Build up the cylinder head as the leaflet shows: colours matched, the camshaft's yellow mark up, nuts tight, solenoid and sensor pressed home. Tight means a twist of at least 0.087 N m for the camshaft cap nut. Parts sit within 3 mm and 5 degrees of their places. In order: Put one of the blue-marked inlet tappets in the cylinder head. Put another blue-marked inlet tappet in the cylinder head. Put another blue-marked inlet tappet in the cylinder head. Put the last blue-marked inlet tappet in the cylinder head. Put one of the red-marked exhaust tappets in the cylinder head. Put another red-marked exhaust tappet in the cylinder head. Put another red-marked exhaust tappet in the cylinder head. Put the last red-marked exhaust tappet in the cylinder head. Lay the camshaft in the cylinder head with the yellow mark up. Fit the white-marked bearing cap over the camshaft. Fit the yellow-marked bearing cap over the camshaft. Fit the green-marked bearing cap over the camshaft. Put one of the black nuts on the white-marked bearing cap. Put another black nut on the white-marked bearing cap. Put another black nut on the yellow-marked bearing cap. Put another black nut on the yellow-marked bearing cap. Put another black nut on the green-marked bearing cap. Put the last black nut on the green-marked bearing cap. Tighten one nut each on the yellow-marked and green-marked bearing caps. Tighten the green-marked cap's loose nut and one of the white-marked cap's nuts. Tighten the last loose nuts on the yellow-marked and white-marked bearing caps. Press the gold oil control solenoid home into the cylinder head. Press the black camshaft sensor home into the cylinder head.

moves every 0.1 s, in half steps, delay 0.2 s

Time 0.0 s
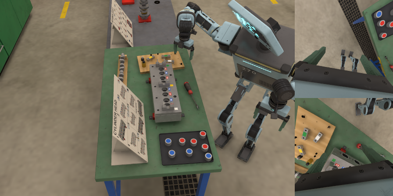C546 R549762597500600501577501436110e567724669 L630745441499600500423500564110e705706450

hold
R500494500e503492501 L500494500e498510494
R500482500e504476502 L500480500e494518487
R500464500e504462502 L500462500498500501500e490514485
R500452500498500501500e501456502 L502448499e486504490
R501448502e498458501 L503446501e484494494
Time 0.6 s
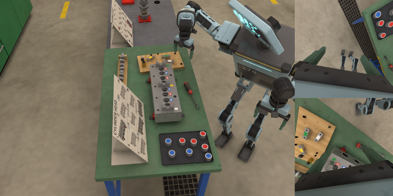C546 R549759597500600501577501436110e567721669 L630742441499600500423499564110e705708449

R500448500e497456499 L500448500e486486497
R500452500e497456499 L498454501e488480501
R500456500e497458499 L500458500e489478502
R500464500e497460499 L500464500e489484502
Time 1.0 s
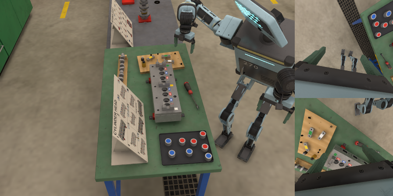C546 R549748597499600500577501436110e567712670 L630730441499600499423499564110e702707447

R499476498502500499500e497460499 L499478498e491488501
Re497474499 L499496498502500499500e494498499
L499504498
hold
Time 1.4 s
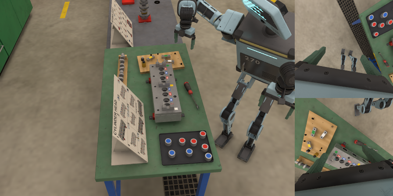C546 R549742597499600500577501436110e567703670 L630723441499600500423499564110e700703448

hold
hold
B501500500
L500500500 B507502497
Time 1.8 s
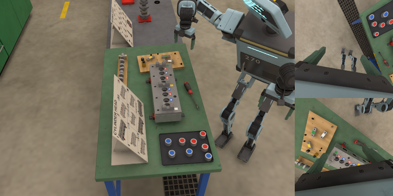C546 R549742597500600501577501436110e566702670 L630724441499600500423499564110e699703447

B519504492
B532507486
B543509481
B552510477
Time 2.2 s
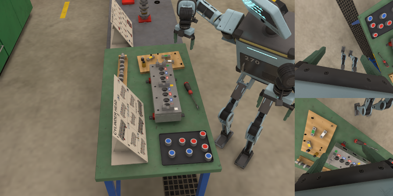C546 R547741595499600500576501435110e566702668 L626723438499600500424499565110e697703444

B558511475
B563512473
B563513472
B562513473
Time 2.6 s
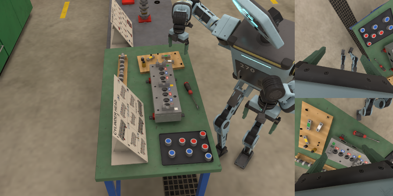C546 R537742583500600500571501430110e561702656 L604724421499600500429499570110e677703424

B557511475
B551510478
B540508482
R502500503 B529506487
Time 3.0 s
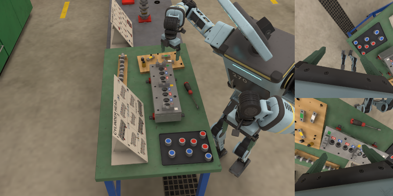C546 R524741570500600501566501424110e554702641 L579724403500600501434499576110e652703401

B517503492
hold
hold
hold
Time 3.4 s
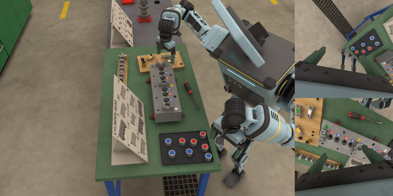C546 R518742566500600501563501422110e550702634 L567724397500600501437499578110e637703390

hold
hold
hold
hold
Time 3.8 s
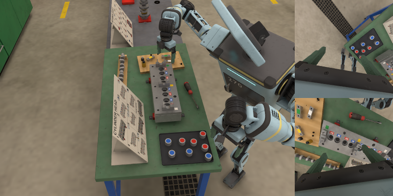C546 R519742566500600501563501422110e551702634 L568724398499600500437499578110e638703390

hold
hold
R498502497499500498500
R497506492496502498500e491512497
R494510484493504497500e482524495
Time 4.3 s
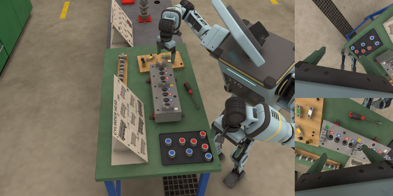C546 R519742566500600501563501422110e551702634 L568724397499600500437499578110e637703390

R493512476491504494500e471538493
R492514467490504492500e462544487
R490514456488504493500e459544482
R489514447489502491500e449544471
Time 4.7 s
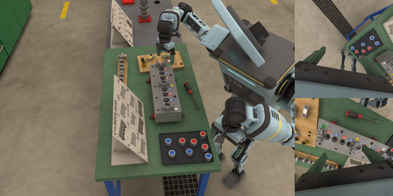C546 R518743564502600497561497421110e547707633 L568724397499600500437499578110e637703390

R490512439489500491500e440544461
R492510431492500491500
R494506422496498493500e431534440
R496500418e432522430
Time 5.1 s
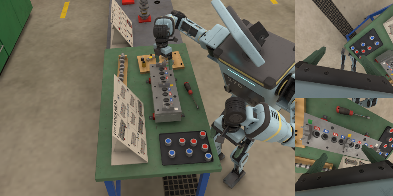C546 R516746552509599488559485421110e536717627 L568724397499600500437499578110e637703390

R500494418502496499500e438506429
R503490421504496499500e442494421
R505484425507496503500e449484421
R507482431507496507500e459474424
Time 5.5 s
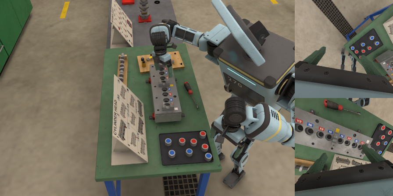C546 R515747538513598486560482422110e522722612 L568724397499600500437499578110e637703390

R507482438509498511500e467468429
R506484448509500511500e474466433
R506484455509500511500e480464441
R505484465508500509500e487468451
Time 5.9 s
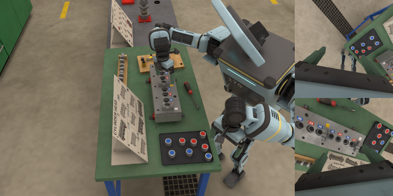C546 R516743521509599493562489423110e513717596 L568724397499600500437499578110e637703390

R504486473506500508500e493472464 Le503498501
R503492483504500507500e497478478
R502496492e498490487
hold
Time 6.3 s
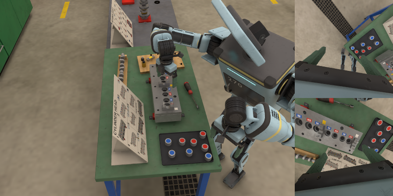C546 R517740513503600499563498422110e510710585 L568724397499600500437499578110e638703390

hold
hold
R499506484500500500460
R498514465500500500460
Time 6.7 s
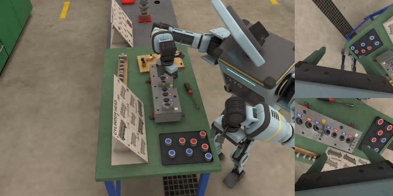C546 R517739511500600501563500422110e510708584 L568724397499600500437499578110e638703390

R499522441500500500460
R498530417500498500460
R497536398500496500468
R496540390498496501500
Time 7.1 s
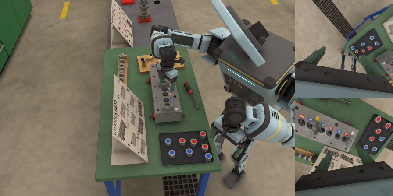C546 R517742502501600501563500422070e508709577 L568724398499600500437499578110e638703390

R496544387498496501500e502506395
R496546387499494503500
R497556398499494503500
R498572410498494501500
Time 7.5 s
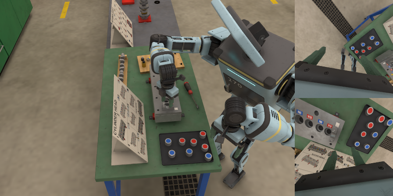C546 R516751479501600501565501424045e507711556 L568724397500600500437499578110e637703390

R497590430
R498604446498496501500
R498602465498494501500
R498594479
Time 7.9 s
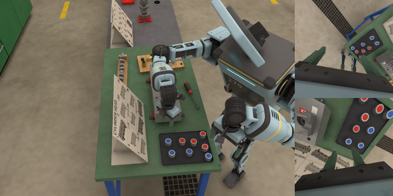C546 R516768461500600501568501426045e510717538 L568724397499600500437499578110e637703390

R499580491498498501500
R501566497
R500544500
R500526500
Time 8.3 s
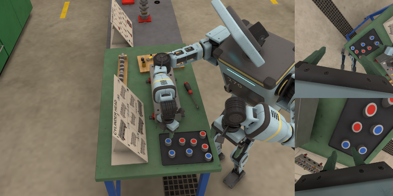C546 R516785457500600501569501428045e512727533 L568724397499600500437499578110e637703390

R500514500
R500508500
hold
hold
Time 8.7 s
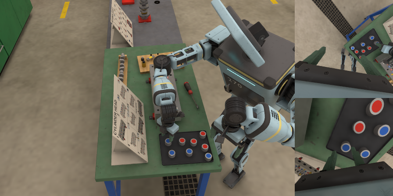C546 R516792457500600501570501428045e512731533 L568724397499600500437499578110e637703390

hold
R500500500
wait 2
R503512498
R507524496
R508530494
R505528497
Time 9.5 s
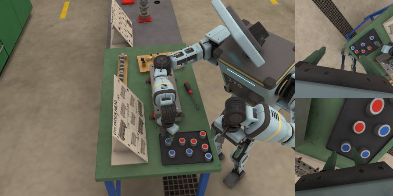C546 R516793456500600501569501428045e512731533 L568724397499600500437499578110e637703390

R503522498
R502512499
R500506500
hold
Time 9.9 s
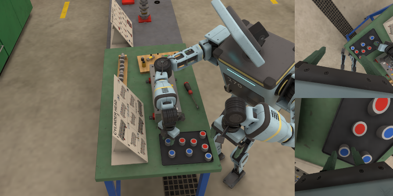C546 R517799456500600501569501428045e513734531 L568724397499600500437499578110e637703390

hold
hold
R500500500500500500460
R500500500500500500460
R500500500500500500460
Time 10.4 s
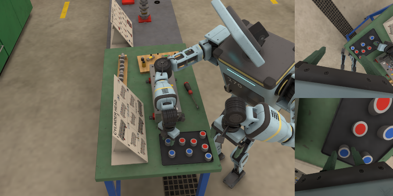C546 R517800456500600501569501428045e513735531 L568724397499600500437499578110e637703390

R500500500500500500490
R500490500500500500490
R500472500500500500490
R500442500500508500500e495464503
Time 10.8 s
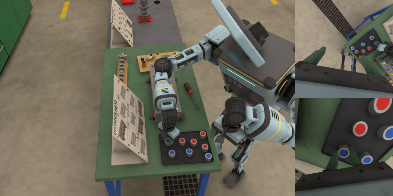C546 R517799456500600501569501428034e513735531 L568724397499600500437499578110e637703390

R500412500500520500500
R501390504500544500500
R500386514499576498500
R500390529499594498500
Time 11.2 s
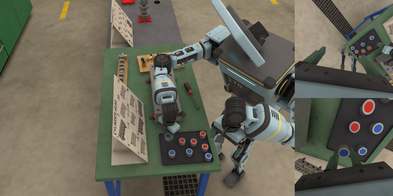C546 R517785456499600500561501421034e512728532 L568724397499600500437499578110e637703390

R500400546500596500500
R501418567502596499500
R502442585501594497500e483468579
R500466601499596498500e484478595
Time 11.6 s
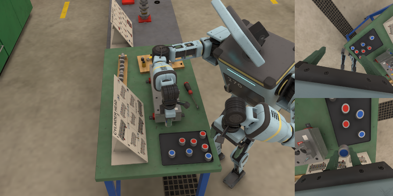C546 R517762463499600500499500400034e510717538 L568724397499600501437499578110e638703390

R500486611502598499500e489488609
R501496617502600499500
R502502619502600499500
R502504614502596499500
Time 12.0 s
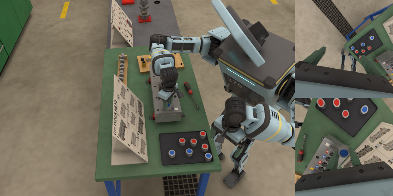C546 R517756485499600500434499425034e507712558 L568724397499600500437499578110e638703390

R501506603501584497500
R501518584502564499500
R500536558502536499500
R500544532502516499500
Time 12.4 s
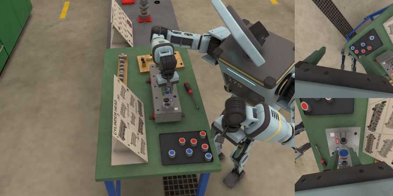C546 R517757508500600500402500481034e508714581 L568724397499600500437499578110e638703390

R501538512
R499526503e502500506
R500514500e501498504
R500504500
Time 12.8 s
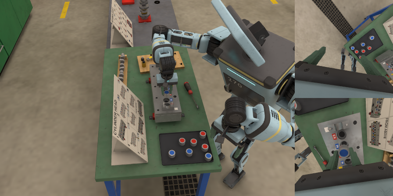C546 R517764514500600501400500493034e511718590 L568724397499600500437499578110e638703390

R500502500
hold
hold
hold
hold
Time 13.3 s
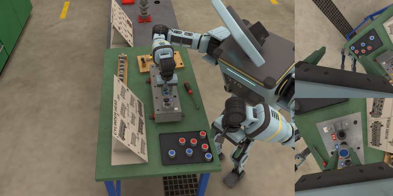C546 R517766514500600501400500493034e511717590 L568724397499600500437499578110e638703390

R500516500498500501500
R500530500
R500530500
R500518500
R500514500
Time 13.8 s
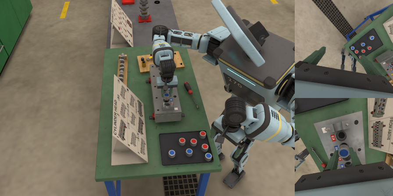C546 R517770514500600500400500493034e511719591 L568724397499600500437499578110e638703390

R500512500
R500510500
R500510500
R500512500
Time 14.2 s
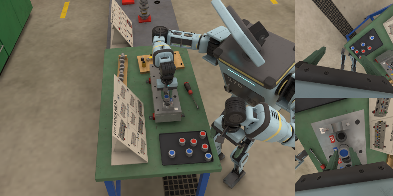C546 R517774514500600500400500493034e511720591 L568724397499600500437499578110e638703390

R500516500
R500516500
R500514500
R500510500
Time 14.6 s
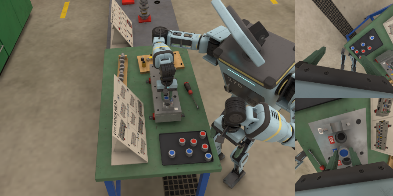C546 R517776514500600500400500493034e511721591 L568724397499600500437499578110e638703390

hold
R500502500
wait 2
R500502500500500500511
hold
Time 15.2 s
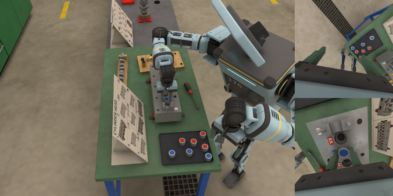C546 R517778514500600500400500493034e511722591 L568724397499600500437499578110e638703390

hold
hold
R500490500
R500472500
R500450500
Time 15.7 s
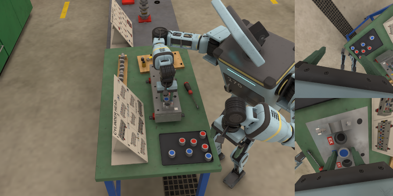C546 R517778514500600500400500493045e511722591 L568724397499600500437499578110e638703390

R499428498
R501424483500502500500e495464482
R501432458
R503454428
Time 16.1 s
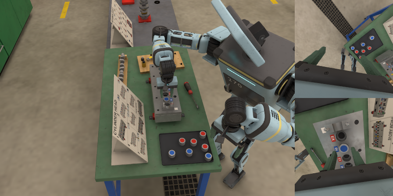C546 R517769514499600500400499493045e511719591 L568724397499600500437499578110e638703390

R501478398
R504494380
R504500372
R502502371e505490374
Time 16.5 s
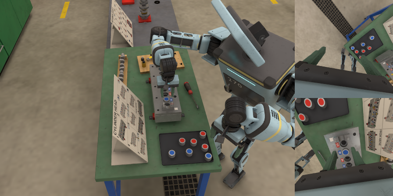C546 R518758500500600500400500494045e507713575 L568724398499600500437499578110e637703390

R502504371e515492375
R502512371e525496375
R502524371499500503500e534506378
R503538378
